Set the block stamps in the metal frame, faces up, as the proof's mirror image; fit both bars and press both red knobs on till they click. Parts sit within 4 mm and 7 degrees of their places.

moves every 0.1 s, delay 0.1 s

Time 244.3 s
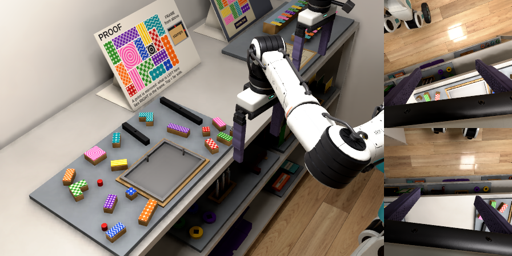C539 R590682554500600500427500431128e657631584 L540685460500600500427500431128e559627389

hold
R500500506500502500500
R501500515500505500500
R502501524500508500500
R503501530500509501500
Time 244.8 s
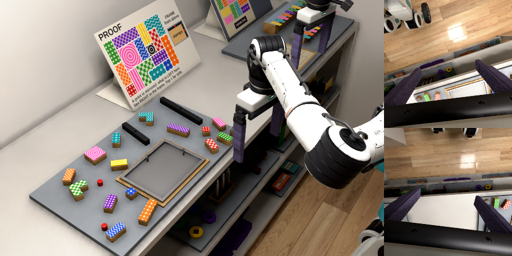C539 R590682558500600500424500435128e658631585 L540685460500600500427500431128e559627389

R505501533500510501500
R506501532500510501500
R506501528500509500500
R505501523500507500500
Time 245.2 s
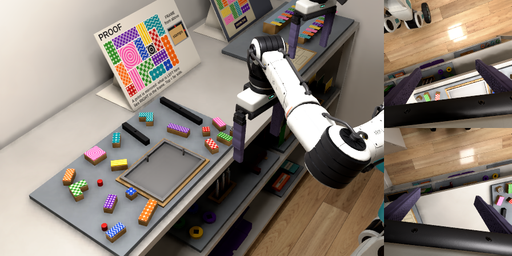C539 R593682572498600500415499448128e664632589 L540685461500600500427500431128e559627389

R503501515501505500500
hold
hold
hold
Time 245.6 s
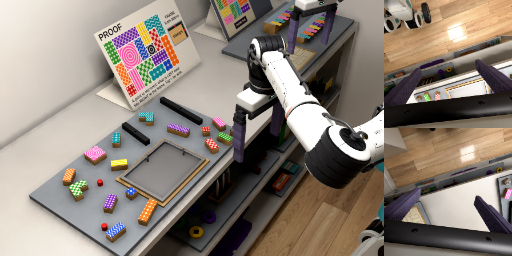C539 R594682577499600500412499453128e667633591 L540685461500600500427500431128e559627389

hold
B500500501
B500500510
B500500524
L500500499 B500500540
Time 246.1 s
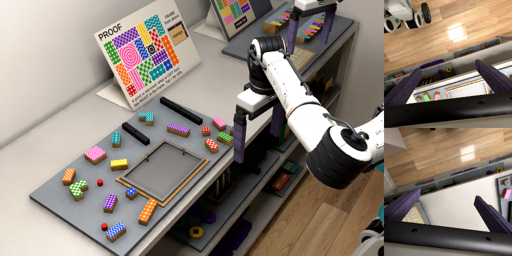C539 R593682577499600501412499452128e665633591 L540685459500600500428500431128e560627387

R499500499 B500500552
R499500499 L500500499 B500500561
L500500499 B501500566
B501500567
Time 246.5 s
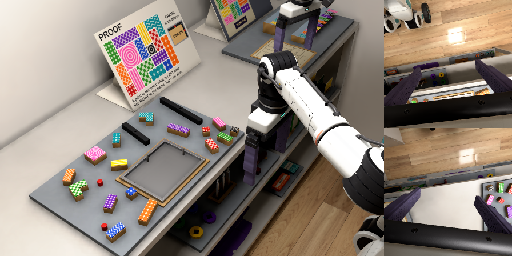C539 R578682564499600500421499439128e647633589 L543685440500600500440500420128e575627372

B500500564
B500500556
B500500545
B500500532
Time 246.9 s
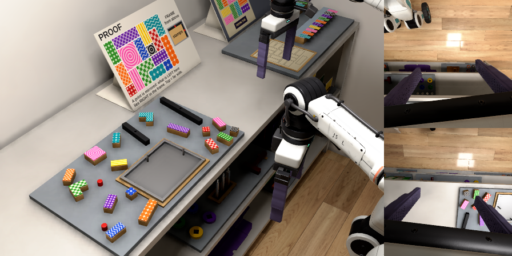C539 R561682545499600500434499425128e624633583 L552685417500600500456500410128e596628357

R500500501 L500500501 B500500516
R501500501 L500500501 B504500504
B514500499
B527500499
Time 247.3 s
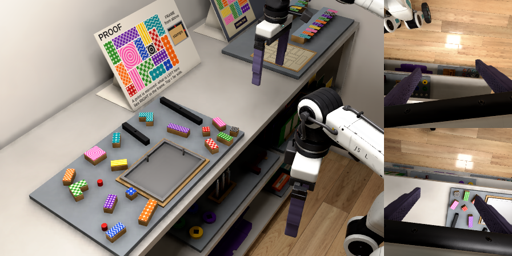C539 R557682539499600500439499421128e617633581 L555685410500600500462500408128e603627353

L497501501 B539500500
B549500500
B556500500
B560500500
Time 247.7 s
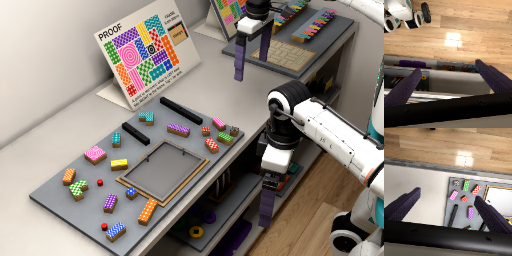C539 R542682546498600500439499421128e602633588 L540685417500600500462500408128e587627359

B561500500
B558500500
B552500500
B543500500
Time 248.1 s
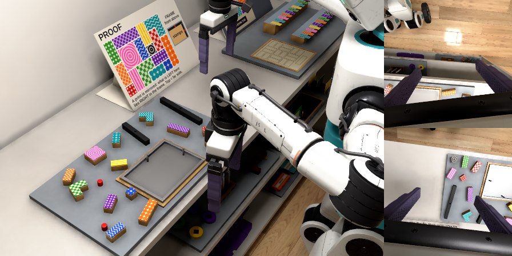C539 R517683556499600500439499421128e578633598 L515685427500600500462500408128e562627370

B533500500
B521500500
B508500499
B500500492
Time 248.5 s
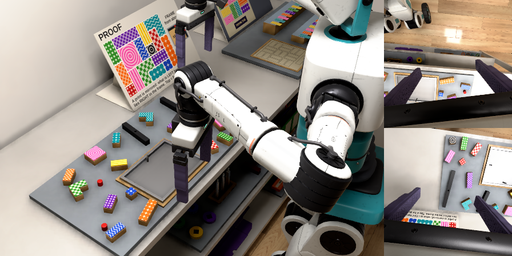C539 R502683562499600500439499421128e563633604 L500685433500600500462500408128e548627376

B499500480
R500500501 L500500501 B500500466
R499501502 B501500453
R500500502 B501500442
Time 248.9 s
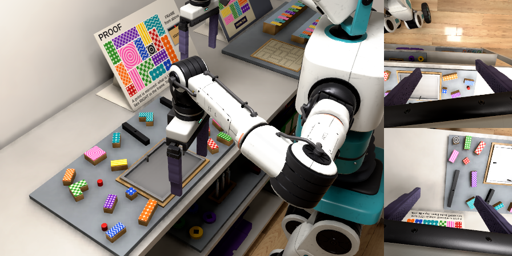C539 R507682568499600500434499425128e570633606 L497685440500600500456500410128e541627380

L500499501 B501500435
R501500501 B501500431
B501500429
B501500431
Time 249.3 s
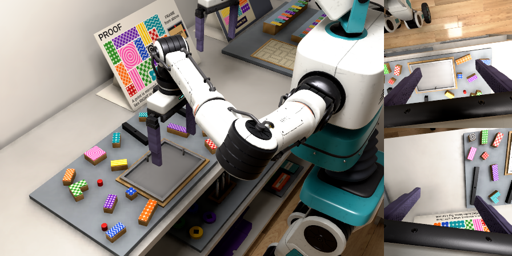C539 R523682588499600500421499439128e592633613 L488685463500600500440500420128e519626396

B501500436
B501500443
B500500453
R499500499 B500500465
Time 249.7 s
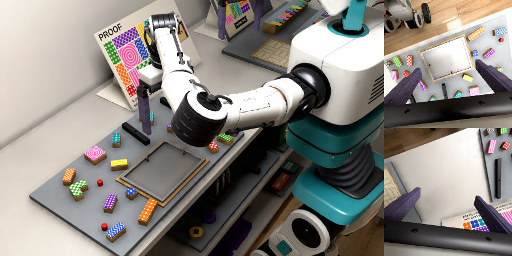C539 R543682603499600501410499456128e616633614 L484685489500600500425500434128e501626416

L500500499 B500500478
hold
R499500499 L500501499
hold
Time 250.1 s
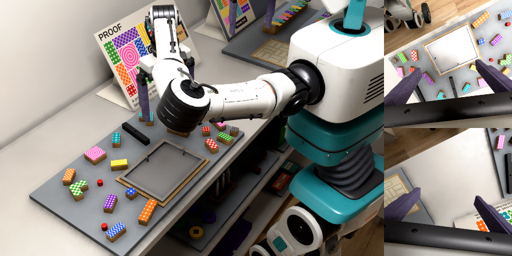C539 R551682608499600501407499463128e625633613 L483685498500600500420500440128e495626424

hold
hold
L498505494500505500460
L496512487500511500460e501521489
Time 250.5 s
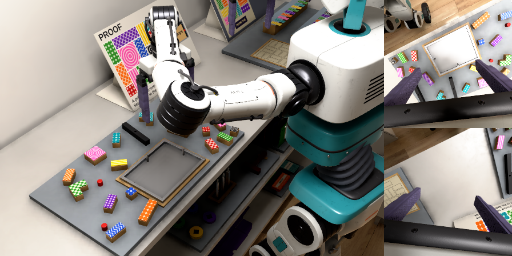C539 R550682608499600501407499463128e624633613 L484685498500600500420500440128e495627424

L494517481500515500460e511508484
L493520477500516500460e521491481
L492523472499516500460
L492526469499517500461
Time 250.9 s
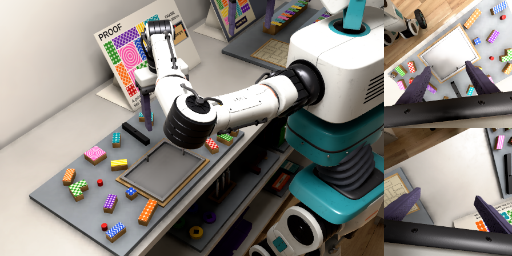C539 R550682607499600501407499463128e624633613 L481692490500600501409501458073e500630417

L491528468500517500500
L490528469500517501500
L491528469500517501500
L491529469499517501500
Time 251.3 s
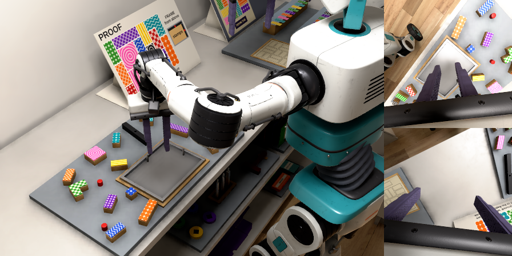C539 R550682607499600501407499463128e624633613 L477705476500600500402500483034e511625410

L490529470499517500500
L491529471500517500500
L492528473500517501500
L493526477500517501500
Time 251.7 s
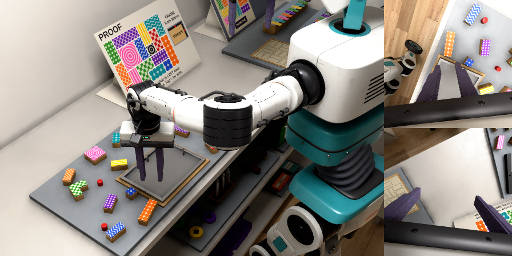C539 R550682608499600501407499463128e624633613 L472718463501600500400501509034e516624407

L494522482499515501500
L496518487499513500500
L498510492500508500500
hold
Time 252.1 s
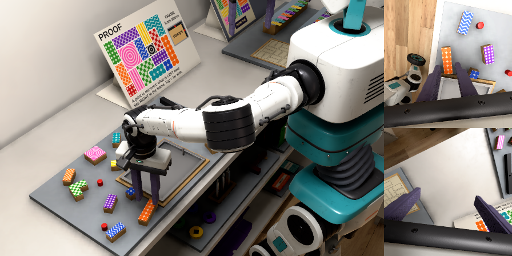C539 R550682608499600501407499463128e624633613 L470728454500600500405500532034e516625407

L500500500
hold
L500501500
L500507500
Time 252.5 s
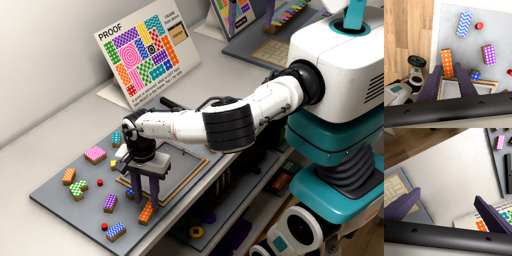C539 R550682608499600501407499463128e624633613 L469729454500600500406500534034e516625407

L499515499499501500500
L499518499
L499516499500500500500
L500510500
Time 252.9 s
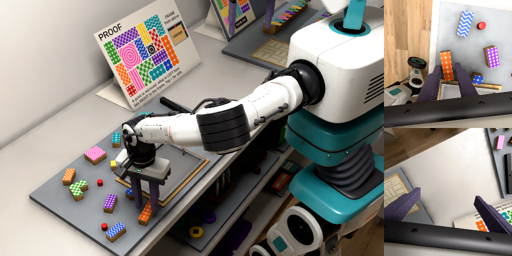C539 R550682608499600501407499463128e624633613 L469734453500600499406500535034e513626408

hold
hold
L500500500500500500478
hold
L500501500
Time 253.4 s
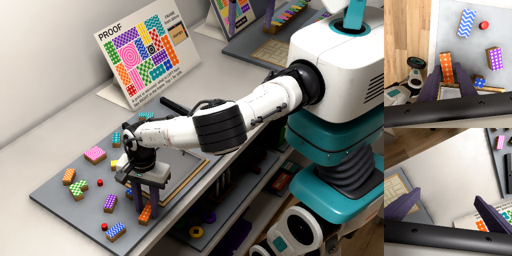C539 R550682608499600501407499463128e624633613 L469737453500600500406500535034e512627408

hold
hold
hold
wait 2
L500486500
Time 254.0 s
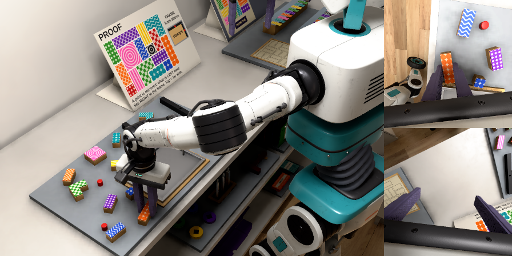C539 R550682608499600501407499463128e624633613 L469737453500600500406500535023e512627408

L500474501500499500500
L501477504500490500500
L501485508500481500500
L502489513500475500500
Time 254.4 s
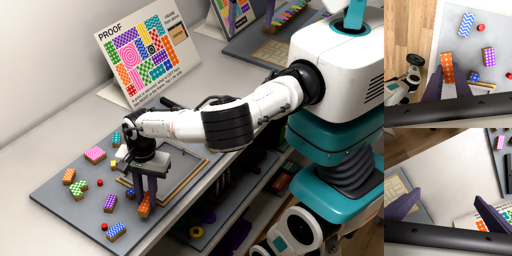C539 R551682607499600501407499463128e624633613 L469728455500600500403500525023e515625407

L503491516500471500500e496504501
L503493519500470500500e492505503
L503496520500470500500
L503500520501470499500
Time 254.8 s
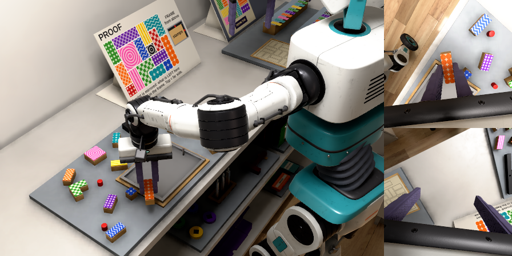C539 R550682607499600501407499463128e624633613 L471725462500600499402499481023e513625408

L502503520501470500500
L502504519500469500500
L503505516500470500500
L502505513501473500500
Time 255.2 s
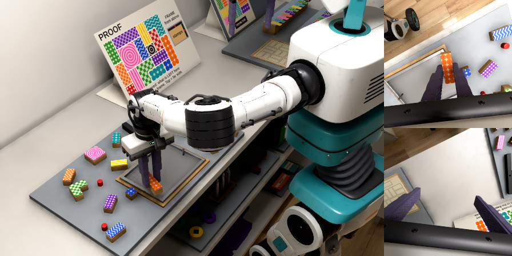C539 R550682607499600501407499463128e624633613 L472726471500600500421500438023e507628411

L501504509501478500500
L501502505500487500500
hold
hold
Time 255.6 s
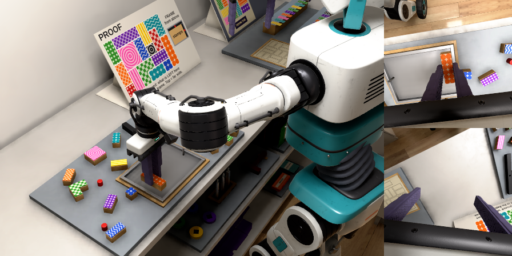C539 R550682607499600501407499463128e624633613 L473728474500600500441500419023e504630413

L500500499500500500500
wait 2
L500504501
L499509502500499500500
L499513501
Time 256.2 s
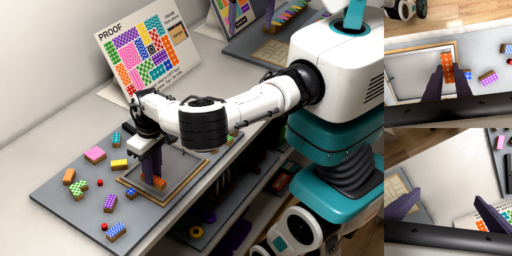C539 R550682608499600501407499463128e624633613 L473728474500600500441500419023e504630413

L500515500
L500513499
L500509498
L500505499
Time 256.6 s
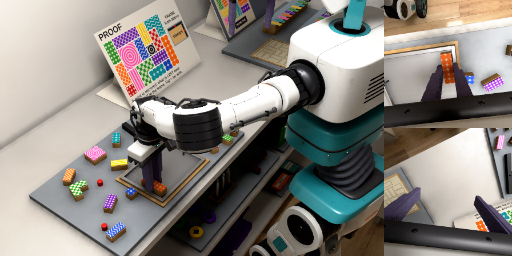C539 R550682608499600501407499463128e624633613 L472734474500600500441500419023e502632415

L500503499500500500510
L500502499500500500506
hold
hold
